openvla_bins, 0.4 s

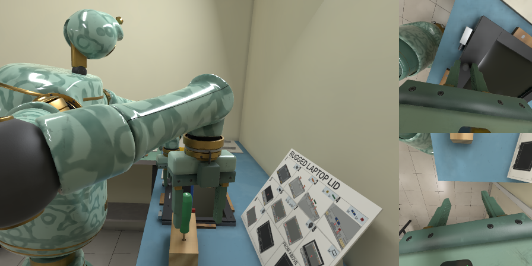R -3 153 487, -7 98 21, 95 -1 32, 66. L -125 208 1122, -7 97 22, 94 -1 33, 23. Base. Camera 488, 7 -97 -21

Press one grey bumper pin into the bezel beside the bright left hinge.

128 128 128 128 128 128 153 129 120 126 128 128 128 54 128 128 128
